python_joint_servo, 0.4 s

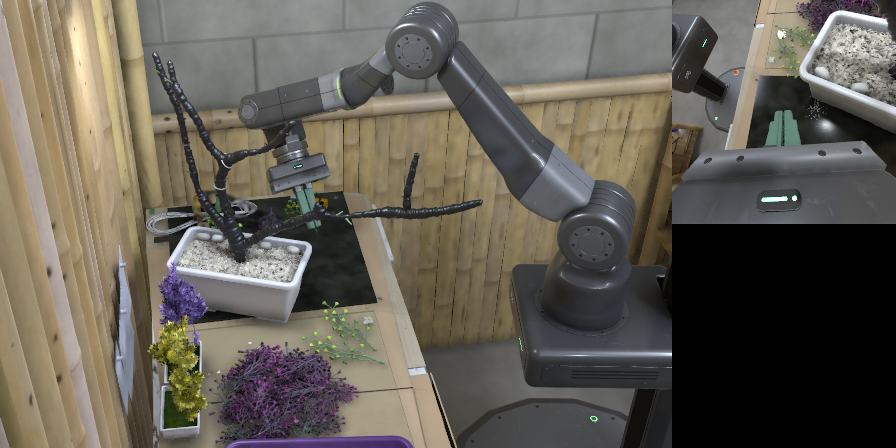R joints 20 55 59 26 98 46, 553 -143 846, -32 58 -75, 92 37 -11, 2. Torso joints 371. Base. Camera 475 1307 1906, 2 -81 -59, -100 -2 0
arm.servo_j([0.356, 0.968, 1.031, 0.450, 1.709, 0.810])
arm.gripper.move(0.002)
torso.move(0.371)
base.move(0.000, 0.000, 0.000)

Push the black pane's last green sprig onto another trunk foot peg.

arm.servo_j([0.354, 0.853, 1.133, 0.594, 1.470, 1.228])
arm.gripper.move(0.000)
base.move(0.000, 0.000, -0.001)
